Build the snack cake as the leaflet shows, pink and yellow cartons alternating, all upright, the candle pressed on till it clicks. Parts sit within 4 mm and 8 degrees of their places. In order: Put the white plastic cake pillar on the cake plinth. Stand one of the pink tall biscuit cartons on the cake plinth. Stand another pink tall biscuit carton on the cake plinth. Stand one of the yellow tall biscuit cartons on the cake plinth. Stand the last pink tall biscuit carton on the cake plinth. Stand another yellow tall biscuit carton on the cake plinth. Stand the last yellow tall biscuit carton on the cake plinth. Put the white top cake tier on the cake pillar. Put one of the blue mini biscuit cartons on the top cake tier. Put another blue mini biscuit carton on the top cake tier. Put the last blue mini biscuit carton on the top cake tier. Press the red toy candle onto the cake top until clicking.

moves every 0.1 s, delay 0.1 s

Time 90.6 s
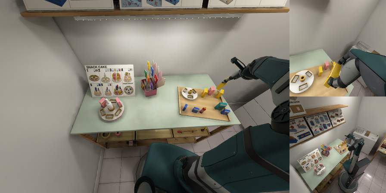C553 R628599361484594529587499550031t516514624i515577625m507544565e561530259 E519554

R464467522500492501500
R460471523500491501500
R457475522500490500500t499507499m500501499
R454478521500490500500
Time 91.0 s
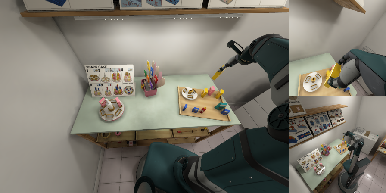C553 R613585370480594526580500560031t515514624i515577625m507544565e559530258 E519554

R452481520500490500500
R450484519500489500500
R449487517501489500500
R447489515501490501500
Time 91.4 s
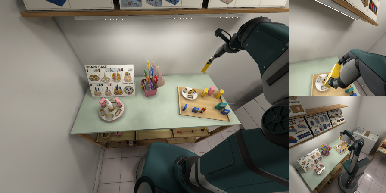C553 R593577377477595523569500572032t514514624i515576625m507545564e556530259 E519554

R446491513500490501500
R445493511500489501500
R445494509500489500500
R445494507500489500500
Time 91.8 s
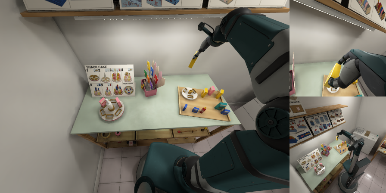C553 R571573382473594519557500582032t514514624i515576625m507545564e554530259 E519554

R444496505500489501500
R444498502501489501500
R444499499501489500500
R444499497500489500500
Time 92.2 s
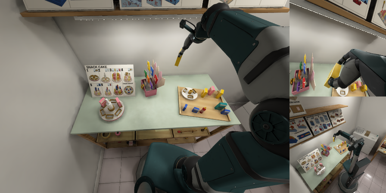C553 R549572383470594515543499590032t514514624i515576625m507545564e552530259 E519554

R444499496500489501500
R444500494500489501500
R444501491500489501500
R445502489500489501500t501507500
